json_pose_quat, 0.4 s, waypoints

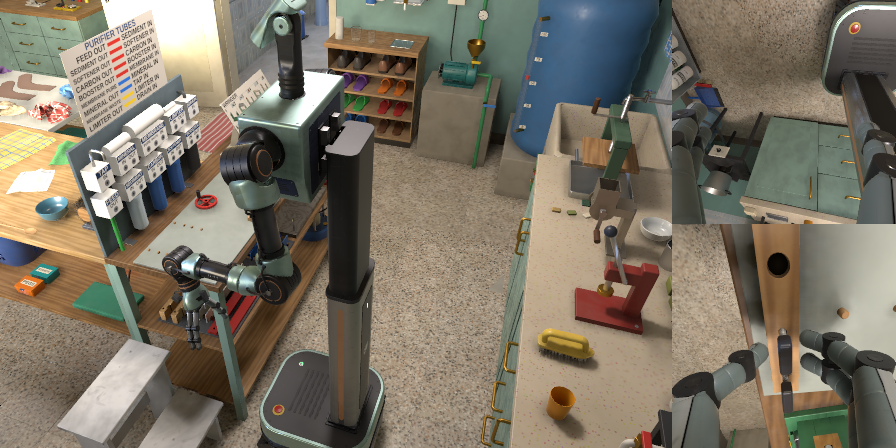R 386 -429 68, 5 -14 -99, 100 0 5, 27, tips 0 -23 146, 12 22 146, -12 22 146. L 224 312 77, -36 17 -92, -5 -99 -16, 126, tips 0 75 145, 12 -74 147, -12 -74 147. Base. Camera -485 1157 1293, 27 -74 -62, -94 -34 -1
{"right": {"position": [0.386, -0.429, 0.068], "rotation": [0.069, 0.706, 0.704, -0.032], "gripper": 0.027, "thumb": [0.000, -0.023, 0.146], "index": [0.012, 0.022, 0.146], "middle": [-0.012, 0.022, 0.146]}, "left": {"position": [0.224, 0.312, 0.077], "rotation": [0.083, -0.979, 0.011, 0.186], "gripper": 0.126, "thumb": [0.000, 0.075, 0.145], "index": [0.012, -0.074, 0.147], "middle": [-0.012, -0.074, 0.147]}, "base": [0.000, 0.000, 0.000]}

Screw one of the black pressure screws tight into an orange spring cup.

{"right": {"gripper": 0.011, "thumb": [0.000, -0.012, 0.146], "index": [0.012, 0.013, 0.146], "middle": [-0.012, 0.016, 0.146]}}
